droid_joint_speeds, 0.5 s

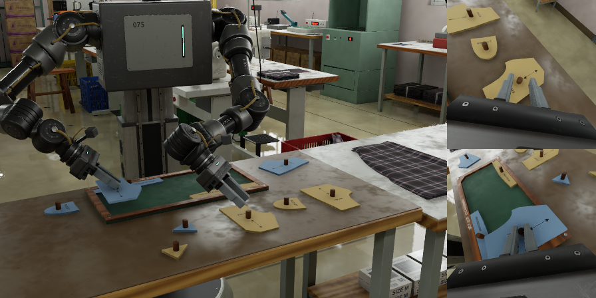R joints 21 52 -29 116 -63 -3 -132, 430 -212 69, 19 73 -66, 97 -25 0, 12. L joints 53 -4 -80 63 27 -109 -94, 632 73 56, 44 60 -67, 80 -60 0, 32. Torso joints 755. Camera 1723 -382 563, -89 33 -30, 35 94 -1

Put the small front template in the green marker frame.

[-0.06, -0.04, -0.05, -0.12, 0.05, 0.00, -0.18, 1.00, 0.00, 0.00, 0.00, 0.00, 0.00, 0.00, 0.00, 0.71, 0.000]
